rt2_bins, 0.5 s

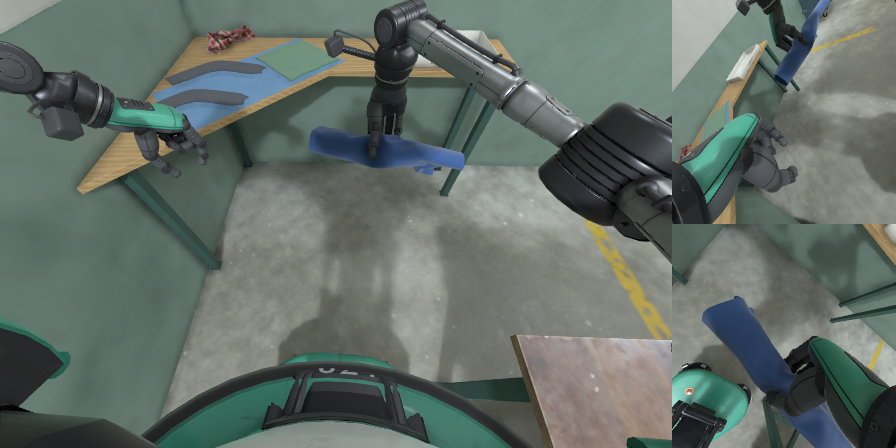R 552 -47 153, -57 1 -82, 82 -2 -57, 27, tips 20 18 125, 19 63 127, 4 58 127, -13 55 122, -28 52 109. L 444 304 193, -1 0 -100, -70 72 0, 20, tips 15 -22 124, 16 -72 125, 6 -43 74, -10 -41 66, -21 -39 60. Base. Head 4 52. Camera 110 5 526, 55 4 -83, 6 -100 -1

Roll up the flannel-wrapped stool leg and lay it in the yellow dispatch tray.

0 128 128 128 128 128 128 221 128 128 128 128 128 128 128 128 128 128 128 128 128 128 128 128 128 128 128 128 128 201 128 128 128 128 128 128 128 128 128 128 128 128 128 128 128 134 130 129 128 128
